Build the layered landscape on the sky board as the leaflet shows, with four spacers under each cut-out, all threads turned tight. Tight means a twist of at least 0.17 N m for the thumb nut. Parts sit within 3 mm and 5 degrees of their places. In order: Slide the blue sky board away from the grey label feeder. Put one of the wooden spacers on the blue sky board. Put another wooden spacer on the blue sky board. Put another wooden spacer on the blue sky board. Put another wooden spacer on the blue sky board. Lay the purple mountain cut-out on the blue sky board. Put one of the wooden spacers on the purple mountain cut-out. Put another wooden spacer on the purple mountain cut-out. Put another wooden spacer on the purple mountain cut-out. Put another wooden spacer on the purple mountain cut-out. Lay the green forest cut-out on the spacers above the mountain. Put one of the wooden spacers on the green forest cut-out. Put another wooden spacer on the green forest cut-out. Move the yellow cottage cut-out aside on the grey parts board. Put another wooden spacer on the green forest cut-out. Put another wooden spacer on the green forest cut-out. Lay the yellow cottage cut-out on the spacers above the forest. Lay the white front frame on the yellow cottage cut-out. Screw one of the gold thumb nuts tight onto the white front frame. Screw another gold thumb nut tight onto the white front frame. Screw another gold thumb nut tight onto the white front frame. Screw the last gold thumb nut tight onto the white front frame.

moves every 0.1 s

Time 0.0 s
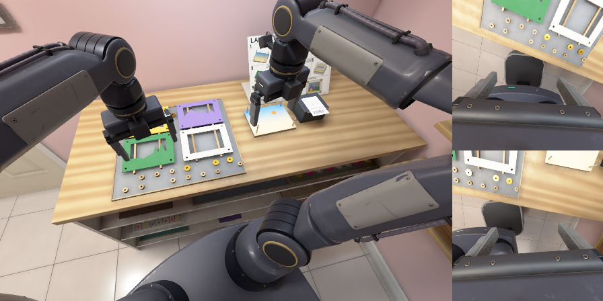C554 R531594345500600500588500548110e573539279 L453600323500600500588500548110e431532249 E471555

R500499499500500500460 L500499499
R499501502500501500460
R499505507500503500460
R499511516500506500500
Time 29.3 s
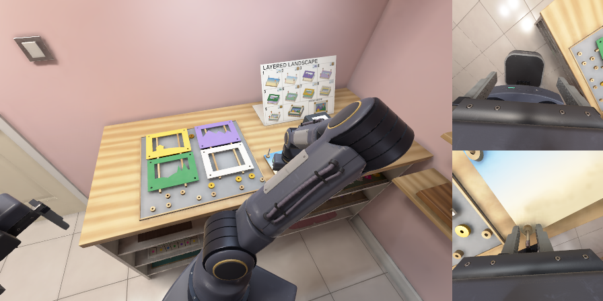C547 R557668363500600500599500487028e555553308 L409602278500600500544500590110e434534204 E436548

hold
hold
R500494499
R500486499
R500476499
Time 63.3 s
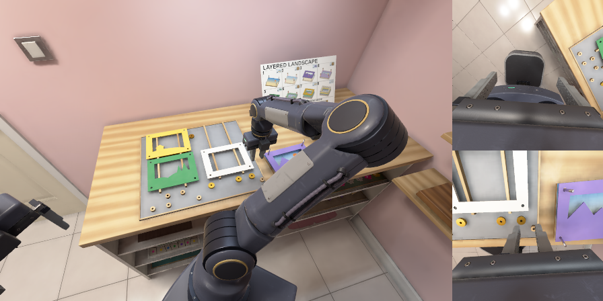C547 R527647373501600500595499532027e552551308 L409602278500600500544500590110e434534204 E436548

R452499473
R454499474e485489499
R454499473e486491501
R455499474e484491503
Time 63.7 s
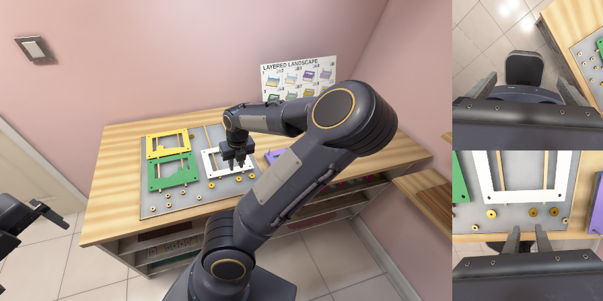C547 R507647361501600500595499531027e544546308 L409602278500600500544500590110e434534204 E436548

R453499474500499501500e481491505
R453500474e479491507
R453502473e473490509
R458510476
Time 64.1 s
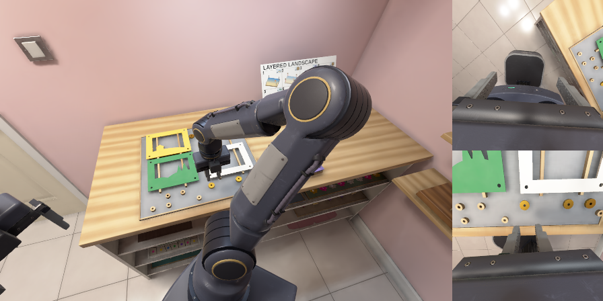C547 R486647350501600500595499532027e534541311 L409602278500600500544500590110e434534204 E436548

R464519480
R475527486
R486530492
R495525497
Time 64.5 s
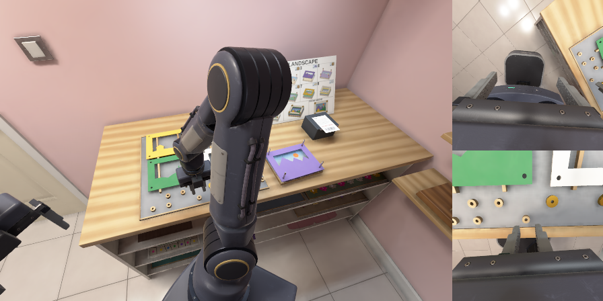C547 R475658344501600500595499532027e503534312 L409603278500600500544500590110e435534204 E436548

R499518500
R501508501
R501502500
hold
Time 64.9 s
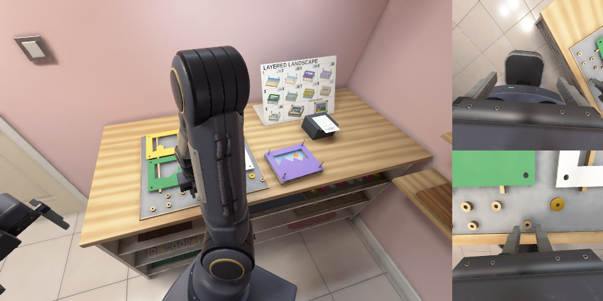C547 R475663344500600500595500532027e494535314 L409602278500600500544500590110e435534204 E436548

hold
R500502499
R500506499
R501510499
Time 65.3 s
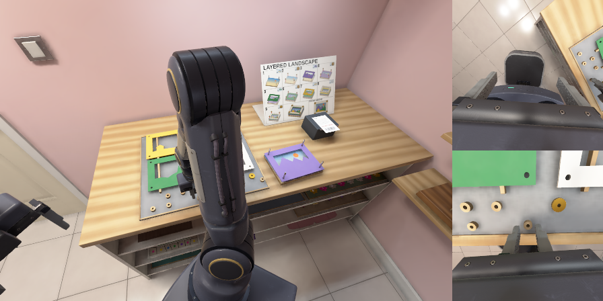C547 R474665344500600500595500532027e492536315 L409602278500600500544500590110e434534204 E436548

R501513499
R501512499
R500508499
hold
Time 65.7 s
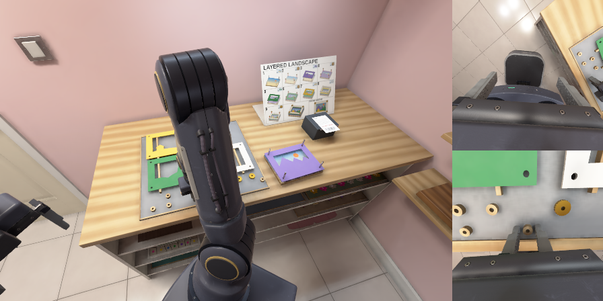C547 R474670344500600500595500532027e487538318 L409602278500600500544500590110e435534204 E436548

R501500499
hold
R500499499500500500473
hold
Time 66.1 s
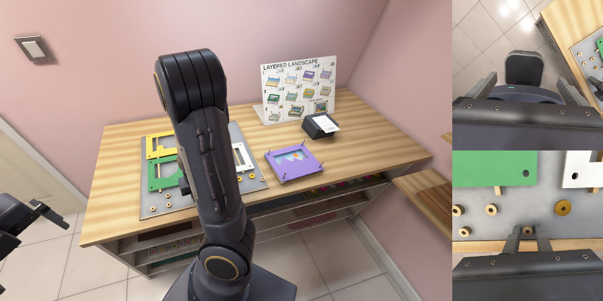C547 R474670344500600500595500532027e487538319 L409602278500600500544500590110e435534204 E436548

hold
hold
hold
hold
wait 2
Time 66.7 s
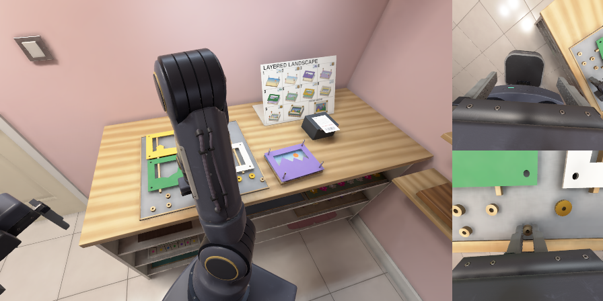C547 R474670344500600500595500532016e487538319 L409602278500600500544500590110e435534204 E436548

R501493499
R501485499
R500471499
R501461500500500501500e563491483
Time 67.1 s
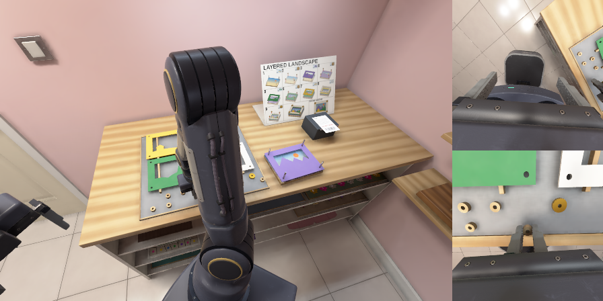C547 R474663344500600500595500532016e495535313 L409603278500600500544500590110e435534204 E436548

R511459506
R523463515500501499500
R534473523500504499500
R541485529501505499500
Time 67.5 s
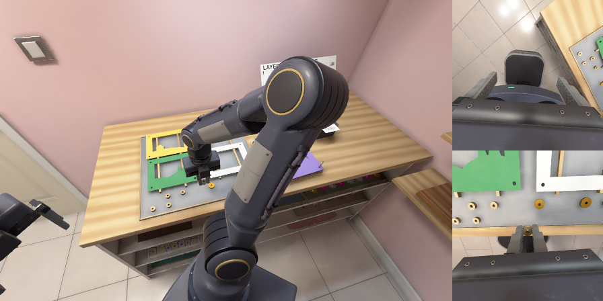C547 R482648350499600500595501530016e530540312 L409602278500600500544500590110e434534204 E436548

R544494530501505499500
R544498530500504499500
R544499531500504499500e511506501
R545499531501504499500
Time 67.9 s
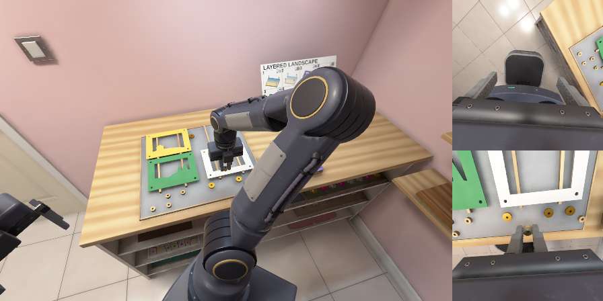C547 R502647363500600499597501524016e538543311 L409602278500600500544500590110e434534204 E436548

R544499530501504500500
R545499531501504500500
R543499530501504499500
R542499529500504499500
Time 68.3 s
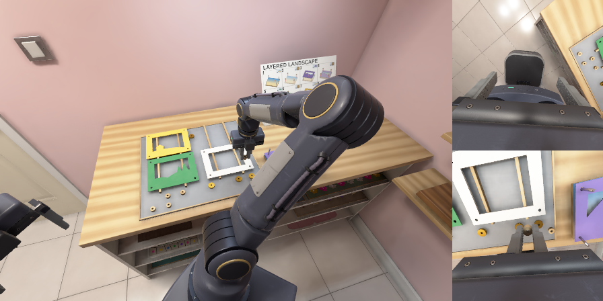C547 R521647377500600500598500518016e545548314 L409602278500600500544500590110e434534204 E436548

R543499530500504500500
R543499530501504500500
R540499527501504499500
R535499524500503499500
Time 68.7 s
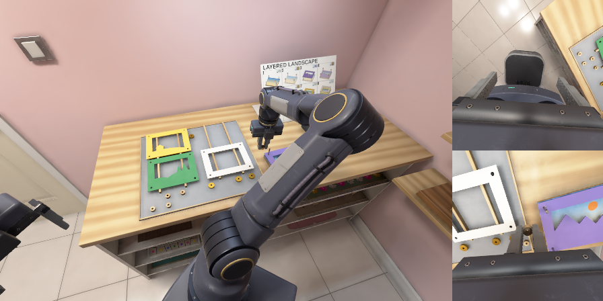C547 R537647388499600500599501513016e553557319 L409602278500600500544500590110e434534204 E436548

R526499518500502499500
R516499510501502500500
R507498504
hold
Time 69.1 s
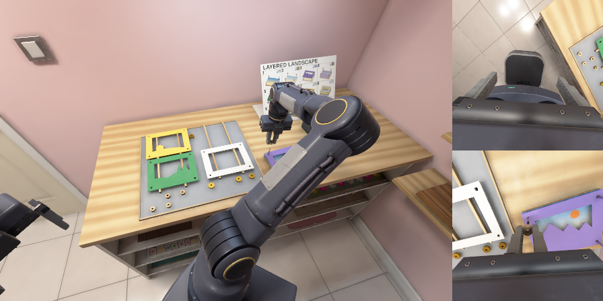C547 R547647395500600500600500509016e556562322 L409602278500600500544500590110e434534204 E436548

R500499499
hold
hold
R500505498
R500512497
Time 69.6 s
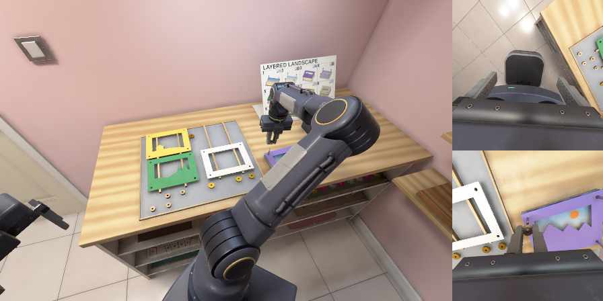C547 R547648395500600500600500509016e556562322 L409602278500600500544500590110e434534204 E436548

R500515496
R499514497500500500500
R499514498
R500514499
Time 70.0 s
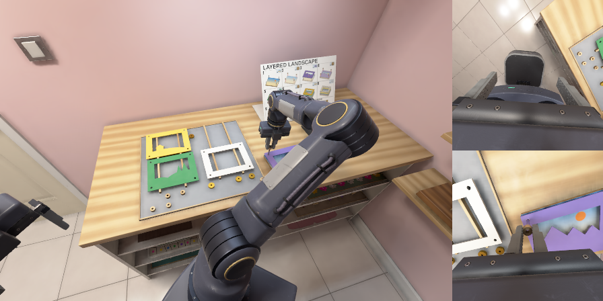C547 R547655395500600500600500510016e557565323 L409602278500600500544500590110e434534204 E436548

R501517499
R500520499
R500518499
R500513499500500500512
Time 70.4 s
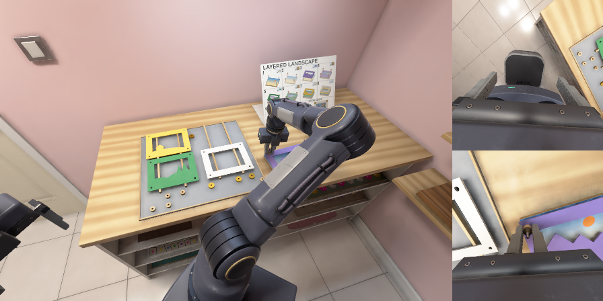C547 R547663394500600500600500509016e559569325 L409602278500600500544500590110e434534204 E436548

R500506499
hold
hold
hold
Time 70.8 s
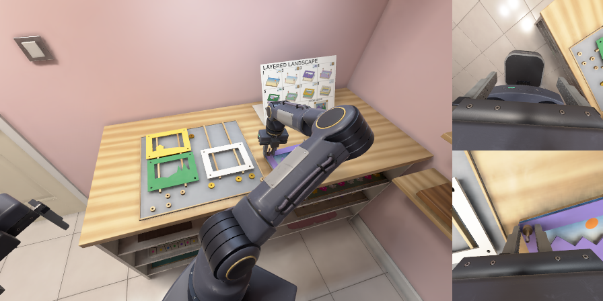C547 R547665394500600500600500509028e560570326 L409602278500600500544500590110e434534204 E436548

hold
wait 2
R500493499
R500485499
R500473499
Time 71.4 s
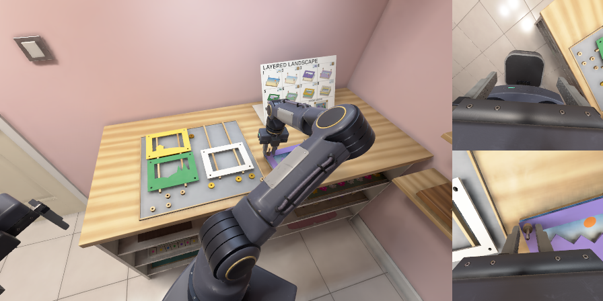C547 R547662394500600500600500509028e559568325 L409602278500600500544500590110e434534204 E436548

R498465498
R489465493
R477470487
R464483481
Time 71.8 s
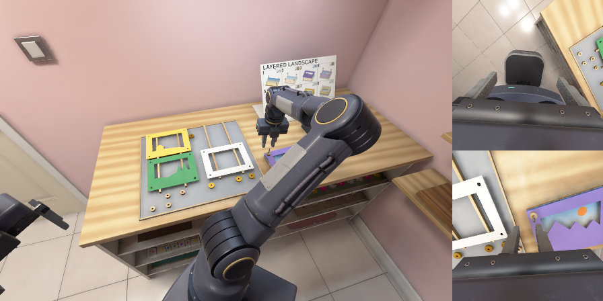C547 R542648392500600500600500509028e554559320 L409602278500600500544500590110e434534204 E436548

R455494477
R453499475
R454499475
R453499475
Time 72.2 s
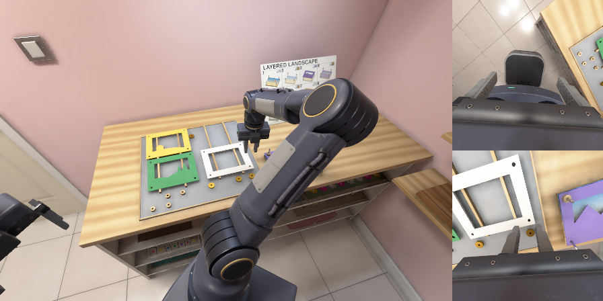C547 R522647382500600500600500509028e545550317 L409602278500600500544500590110e434534204 E436548

R453499475
R453499475
R453499475
R453499475e479490501
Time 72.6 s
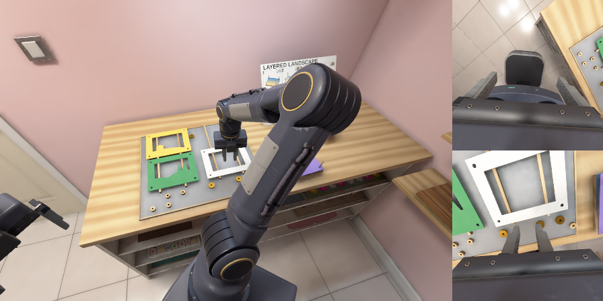C547 R501647371500600500600500509028e534543316 L409602278500600500544500590110e434534204 E436548

R453499475e479492502
R453499475e477492502
R454499475e480496506
R453499475e495506517
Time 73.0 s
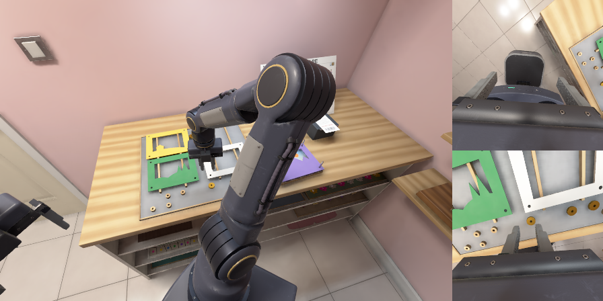C547 R480647361500600500600500509028e524540318 L409603278500600500544500590110e434534204 E436548

R454502475e507518532
R459511478e508529546
R465519482e497531547
R473528486
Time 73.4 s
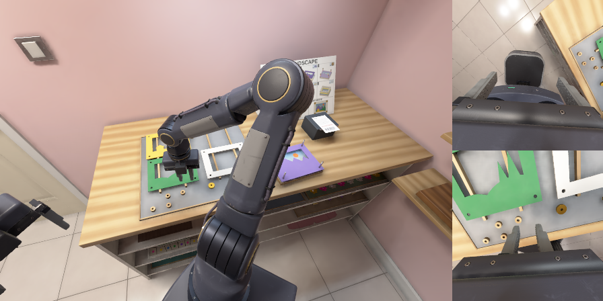C547 R462652352500600500600500509028e526550335 L409603278500600500544500590110e434534204 E436548

R484531491
R493526495
R498517497
R500507498
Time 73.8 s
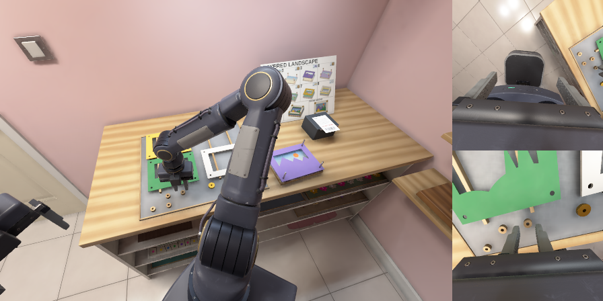C547 R458662350500600500600500509028e522559345 L409602278500600500544500590110e435534204 E436548

R500501499
hold
hold
R501502499
R501506499
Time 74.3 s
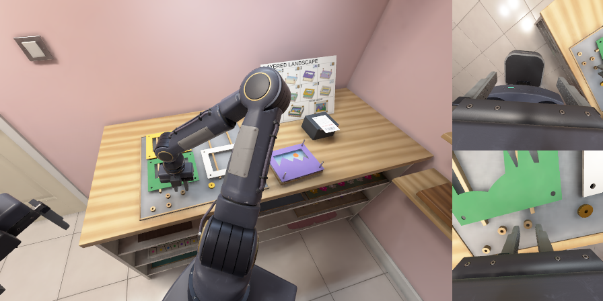C547 R458664350500600500600500509028e522559346 L409602278500600500544500590110e434534204 E436548

R501511499
R501513499
R500511499
R500507499
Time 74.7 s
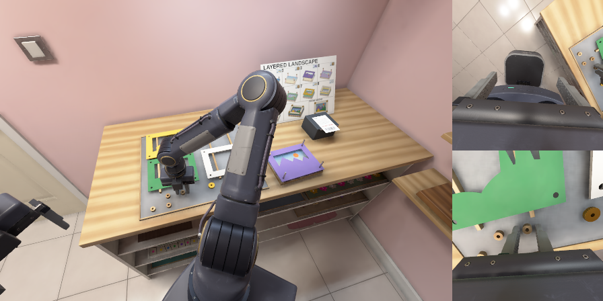C547 R458669350500600500600500510028e521563350 L409602278500600500544500590110e434534204 E436548

R500504499
hold
hold
R501499499500500500472
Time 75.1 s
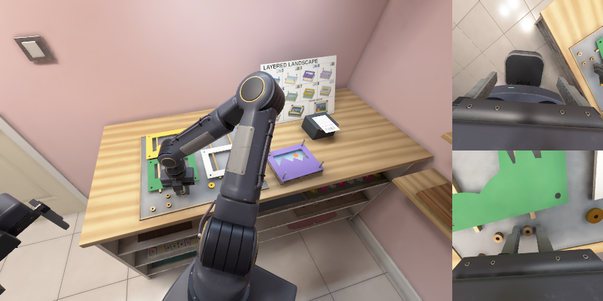C547 R458670350500600500600500509028e520564350 L409602278500600500544500590110e434534204 E436548

hold
hold
hold
hold
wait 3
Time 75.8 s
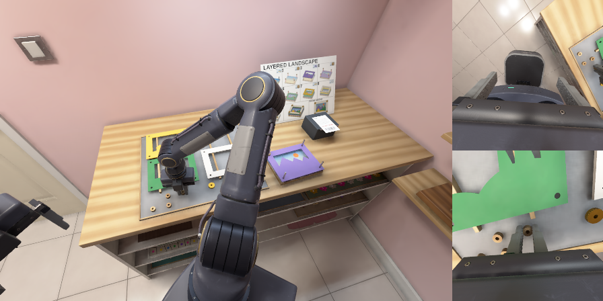C547 R458670350500600500600500509016e520564350 L409602278500600500544500590110e434534204 E436548

R500492499
R500484499
R501472499
R503462500
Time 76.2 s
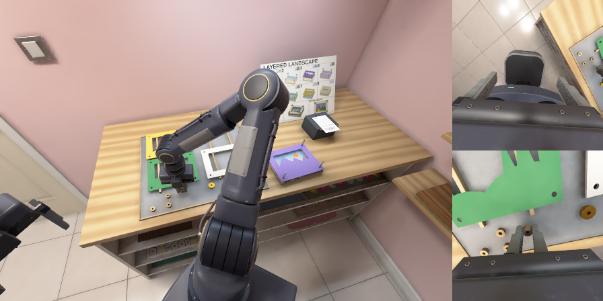C547 R458664350500600500600500509016e522559346 L409602278500600500544500590110e434534204 E436548

R513458501500501500500
R524461502e508460446
R528475502500501500500e501465448
R527489502500502500500e498477462
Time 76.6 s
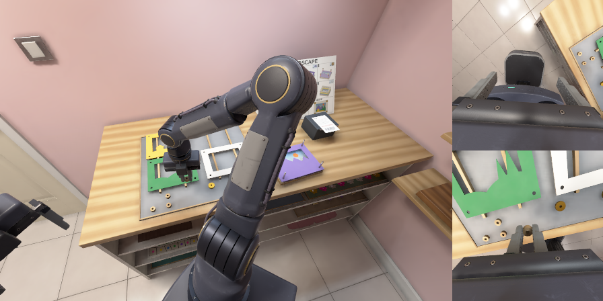C547 R465649351499600500600501508016e525544326 L409602278500600500544500590110e434534204 E436548

R527496503500502500500e506490477
R529497503500502499500e521502487
R538497504500503499500e539512491
R547498506500504500500e548517488
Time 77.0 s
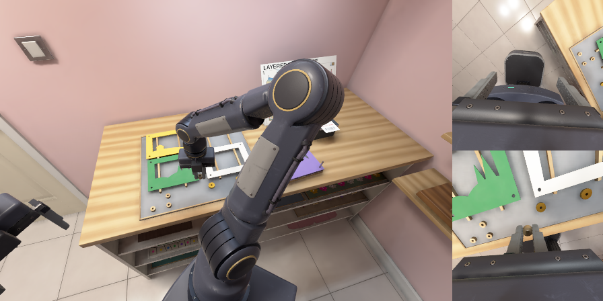C547 R479647353500600500600500505016e534544318 L409602278500600500544500590110e435534204 E436548

R552499506500504500500e548519482
R553500506500503499500e541518477
R554500507500503499500e536517474
R552499507500504499500e530514474
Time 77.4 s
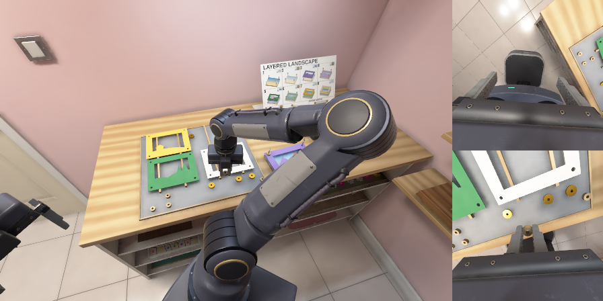C547 R502647356499600500600501500016e553552309 L409602278500600500544500590110e434534204 E436548

R552499507500504499500e525513475
R553500506500503499500e521513476
R553500506500503499500e518513477
R553500507500504500500
